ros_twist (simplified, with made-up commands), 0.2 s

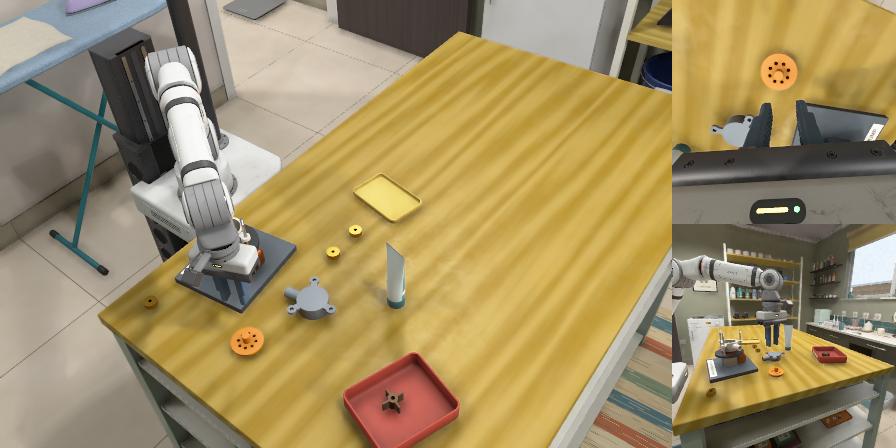R 570 -327 131, 0 0 -100, -92 -39 0, 26. Camera 1236 -738 1025, -49 52 -70, 77 63 -7

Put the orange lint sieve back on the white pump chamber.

twist: {linear: {x: 0.036, y: -0.032, z: -0.204}, angular: {x: -0.02, y: -0.02, z: -0.25}}
gripper: {position: 0.026}
